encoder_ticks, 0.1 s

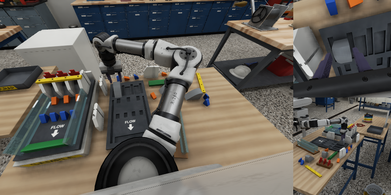R joints 41 108 -87 100 -72 90 60, 733 91 99, 0 -1 -100, -1 -100 1, 50. Torso joints 523. Base. Head -10 52. Camera 244 -14 508, 61 -11 -78, -18 -98 0
2518,3275,1053,3188,1225,3069,2728,50,523,0,0,2048,1929,2634

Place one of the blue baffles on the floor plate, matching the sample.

2461,3268,1037,3059,1218,3088,2656,42,523,0,0,2048,1930,2634
